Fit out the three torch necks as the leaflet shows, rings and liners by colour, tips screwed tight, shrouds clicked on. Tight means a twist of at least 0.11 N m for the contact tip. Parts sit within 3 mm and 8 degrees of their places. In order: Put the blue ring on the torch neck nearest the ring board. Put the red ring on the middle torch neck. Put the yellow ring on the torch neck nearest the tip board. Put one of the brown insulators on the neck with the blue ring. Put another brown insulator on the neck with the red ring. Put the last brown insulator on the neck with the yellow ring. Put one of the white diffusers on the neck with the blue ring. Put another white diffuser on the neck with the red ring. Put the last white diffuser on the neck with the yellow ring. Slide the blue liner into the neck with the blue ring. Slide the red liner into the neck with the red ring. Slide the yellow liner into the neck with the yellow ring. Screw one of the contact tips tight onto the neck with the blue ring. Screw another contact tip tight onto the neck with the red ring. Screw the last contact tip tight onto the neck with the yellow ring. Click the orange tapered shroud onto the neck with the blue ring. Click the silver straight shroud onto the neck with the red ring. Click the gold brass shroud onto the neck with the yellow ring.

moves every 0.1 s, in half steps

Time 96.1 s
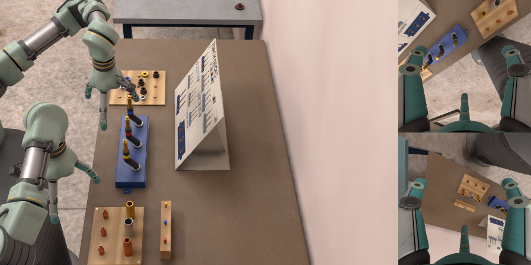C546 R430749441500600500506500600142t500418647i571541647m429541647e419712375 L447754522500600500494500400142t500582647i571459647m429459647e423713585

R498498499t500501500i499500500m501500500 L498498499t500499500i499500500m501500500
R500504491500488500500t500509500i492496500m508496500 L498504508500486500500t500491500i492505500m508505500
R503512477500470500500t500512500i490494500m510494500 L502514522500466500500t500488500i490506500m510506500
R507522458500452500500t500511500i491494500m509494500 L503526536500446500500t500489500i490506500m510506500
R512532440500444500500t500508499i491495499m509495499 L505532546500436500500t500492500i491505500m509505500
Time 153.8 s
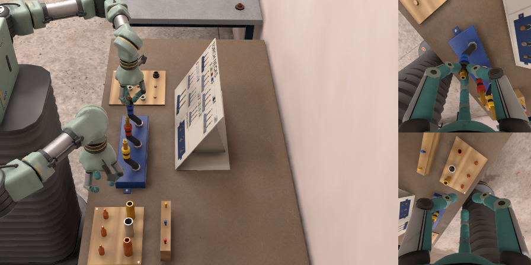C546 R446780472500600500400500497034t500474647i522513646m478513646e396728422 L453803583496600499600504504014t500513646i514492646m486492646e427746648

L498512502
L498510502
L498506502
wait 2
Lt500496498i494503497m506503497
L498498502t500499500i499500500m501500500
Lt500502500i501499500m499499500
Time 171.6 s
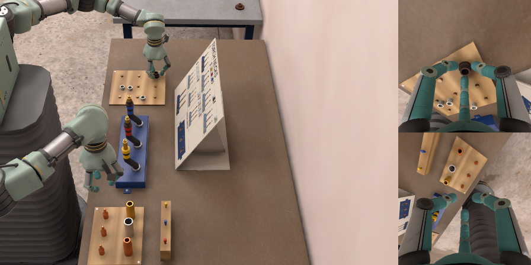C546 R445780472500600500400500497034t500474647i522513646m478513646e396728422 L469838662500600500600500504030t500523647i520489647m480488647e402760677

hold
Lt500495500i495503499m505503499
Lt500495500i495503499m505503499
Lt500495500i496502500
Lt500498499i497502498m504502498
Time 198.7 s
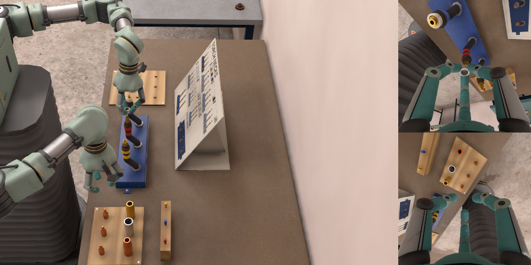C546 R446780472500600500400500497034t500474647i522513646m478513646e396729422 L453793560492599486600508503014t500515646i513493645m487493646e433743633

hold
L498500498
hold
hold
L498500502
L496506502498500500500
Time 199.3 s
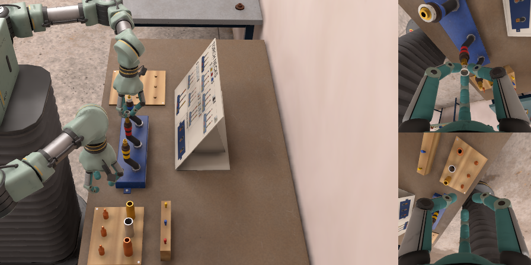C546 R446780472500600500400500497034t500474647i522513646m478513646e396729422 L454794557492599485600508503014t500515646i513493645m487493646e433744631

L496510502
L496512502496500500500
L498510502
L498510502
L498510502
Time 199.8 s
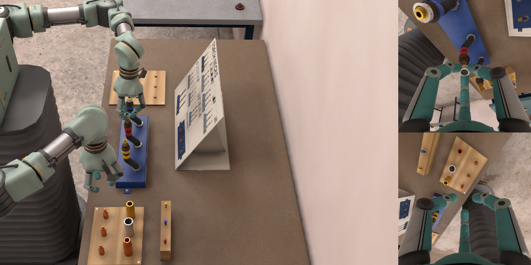C546 R446780472500600500400500497034t500474647i522513646m478513646e396729422 L454797557492598483600508503014t500515646i513493645m487493646e433746632

L498508502
L496504500
hold
L494500498502500498500
L494500498510500494500
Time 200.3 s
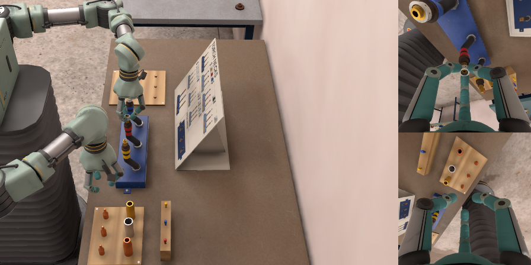C546 R446780472500600500400500497034t500474647i522513646m478513646e396729422 L453798557493598483600508503014t500515646i513493645m487493646e433747632

L494502496520500491500
L496504496522500489500
L496506498520500489500
L498508500514500491500
L496508502
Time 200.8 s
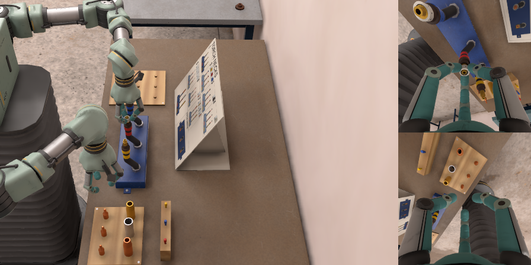C546 R446780472500600500400500497034t500474647i522513646m478513646e396729422 L453799556499600496600501504014t500515646i513493645m487493646e434743626

L498508502
L498506502
L498504502
hold
hold
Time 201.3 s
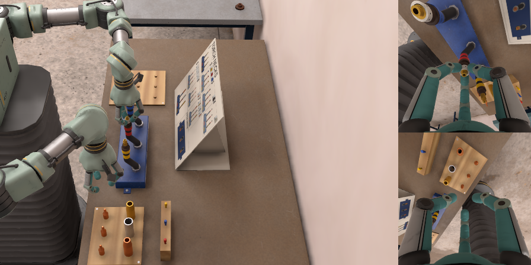C546 R446780472500600500400500497034t500474647i522513646m478513646e396729422 L453801556500600498600500504014t500515646i513493645m487493646e434743625

hold
L498500502
L498500504
hold
L496500504
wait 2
Li492505496m510504495
L498498502t500497499i496502498m505502498
Lt500501500i500499500m499500500
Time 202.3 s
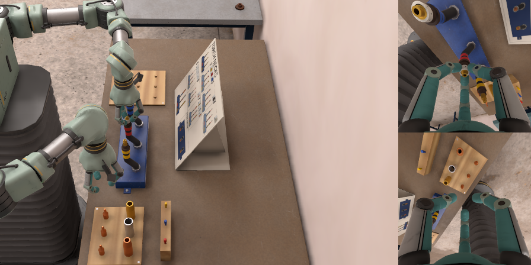C546 R446780472500600500400500497034t500474647i522513646m478513646e396729422 L453801556500600498600500504014t500515646i513493645m487493646e434743626

L498494502t500502500i501499500m498499500
L498480504t500503500i502499500m497499500
L498464506500498500500t500504500i503498500m497498500
L493452518500492500500t500503500
L491454536500486500500t500502500i503498500m497498500
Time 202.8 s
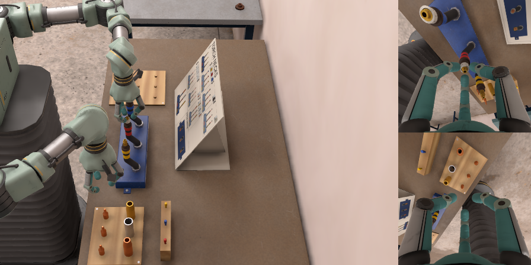C546 R446780472500600500400500497034t500474647i522513646m478513646e396729422 L453797557500600498600500505022t500520646i516491646m483491646e434740626

L483466567500476500500t500502500
L478480597500470500500t500502501i502499501
L475492619500464502500
L473498633500462502500i501499501
L471502637502462502500
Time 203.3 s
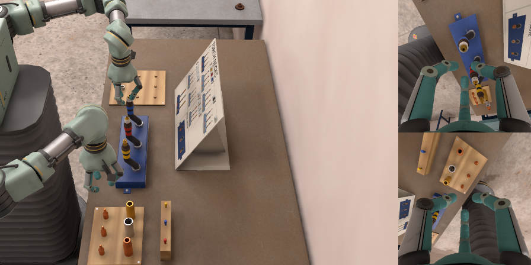C546 R446780472500600500400500497034t500474647i522513646m478513646e396729422 L449793576500600498596500526028t500522647i519489647m481490646e428739645

L469508639502462500500m499499501
L471524635502462500500
L471544629502462500500
L473564621502462502500
L476578615500464502500
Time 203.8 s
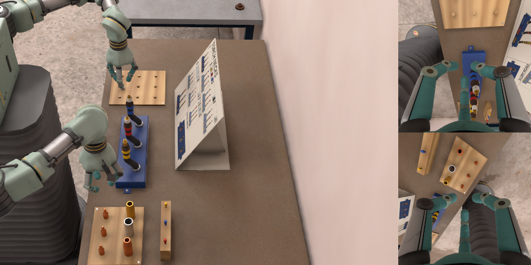C546 R445780472500600500400500497034t500474647i522513646m478513646e396729422 L444799604501600499585500552029t500522647i519489647m480489647e413744668

L476586611500464500500
L478588609502462500500
L476588607502462500500
L476588605502462500500
L478584601502462500500
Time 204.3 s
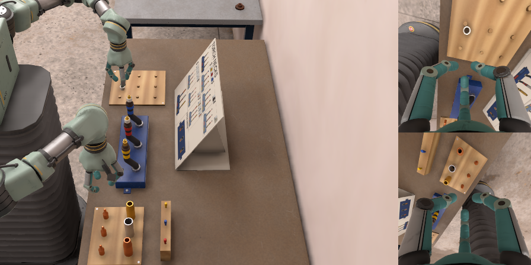C546 R445780472500600500400500497034t500474647i522513646m478513646e396729422 L440816625500600499570501571029t500522647i519489647m480489647e396754683

L480578593502464500500
L485568571500468500500
L488554548500474498500
L493534524500484498500
hold
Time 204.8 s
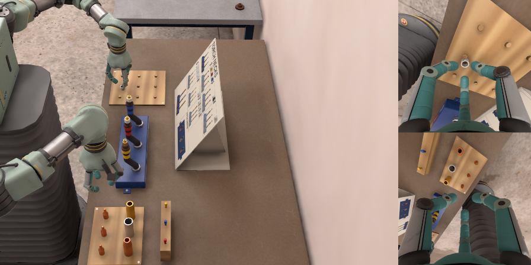C546 R445780473500600500400500497034t500474647i522513646m478513646e396729422 L436832641500600500551500586029t500522647i519489647m480489647e385760688

hold
hold
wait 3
L498496498
L500496496
hold
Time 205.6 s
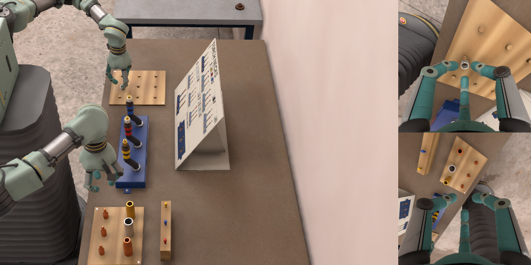C546 R446780472500600500400500497034t500474647i522513646m478513646e396729422 L436833641500600500550500587029t500522647i519489647m480489647e385760688

hold
L498498500
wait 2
L498510500
L498522500
L498532498
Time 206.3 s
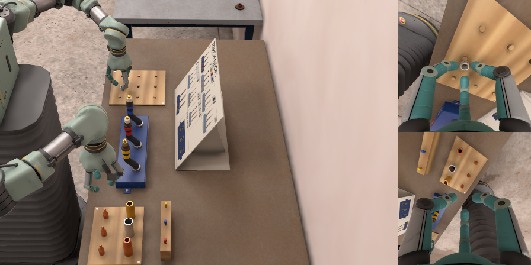C546 R445780472500600500400500497034t500474647i522513646m478513646e396729422 L437835641500600500550500587029t500522647i519489647m480489647e385761688

L498534500500498500500
L496524500
hold
L498502500
hold
hold
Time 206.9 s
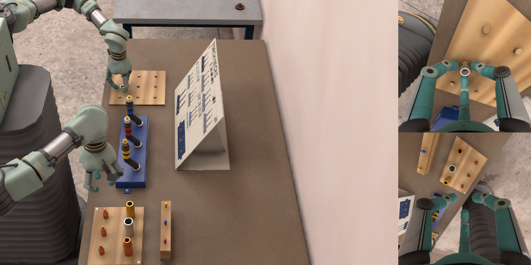C546 R445780472500600500400500497034t500474647i522513646m478513646e396729422 L436839641500600500549500587029t500522647i519489647m480489647e385763687

Lt500495500i496502500m504503500
Li495503500m505503500
Lt500494500m505503500
Lt500495500i495503500m505503500
Lt500497499i496502498m504502498
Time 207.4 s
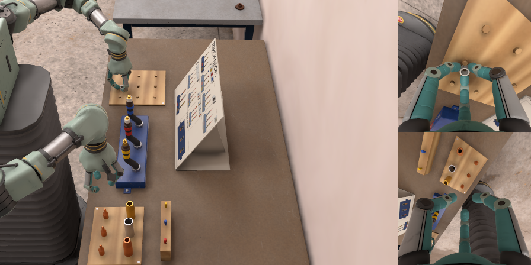C546 R446780472500600500400500497034t500474647i522513646m478513646e396729422 L437839641500600500549500587017t500516647i514492647m485492647e385763687

Lt500494497i492505496m508505496
Lt500491495i488507493m513507493
Lt500491495m512507493
hold
hold
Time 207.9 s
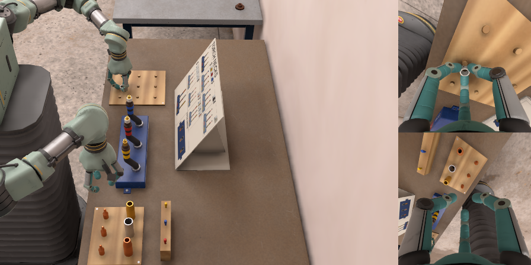C546 R446780472500600500400500497034t500474647i522513646m478513646e396729422 L436839641500600500549500587014t500515646i513493646m487492646e385763687

L498478498
L498458496500502500500
L501436480500508500500
L506422458498514500500
L511412432496522500500
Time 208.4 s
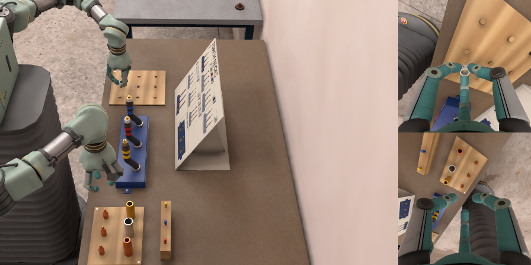C546 R445780473500600500400500497034t500474647i522513646m478513646e396729422 L437829637500600499553500584014t500515646i513493646m487492646e387760687

L513406412496526500500
L514406402496530500500
L514406398496530500500
L514406398494530502500e578456447
L514404398494530502500
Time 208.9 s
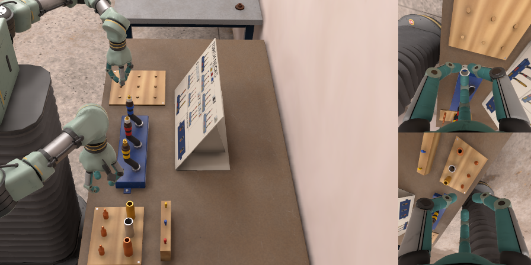C546 R446780472500600500400500497034t500474647i522513646m478513646e396729422 L441810616500600496570503571014t500515646i513493646m487492646e401753679

L514406396494530500500
L514410394494532500500
L514424386494532500500
L517440381494530500500
L519462373494530500500
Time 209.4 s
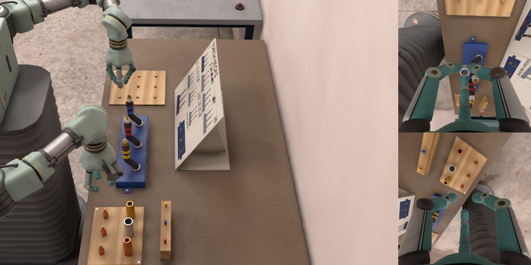C546 R445780472500600500400500497034t500474647i522513646m478513646e396729422 L444794595499600492583505555014t500515646i513493646m487492646e417744664

L519480367494530500500m510507494
L519490365494530500500
L519496365494530500500
L519498365492530500500
L519498365492532500500
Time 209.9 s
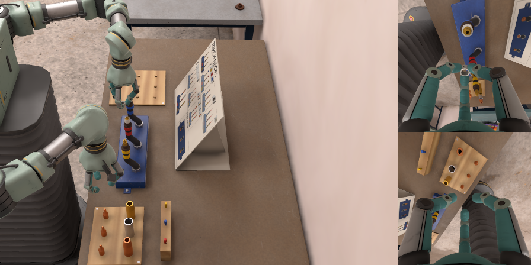C546 R446780472500600500400500497034t500474647i522513646m478513646e396729422 L449792564496599489594508533014t500515646i513493646m487493646e430742640

L519498365492532500500
L521498367494530498500
L519498375494530498500
L516498387494530498500i489507494
L511502414494526498500
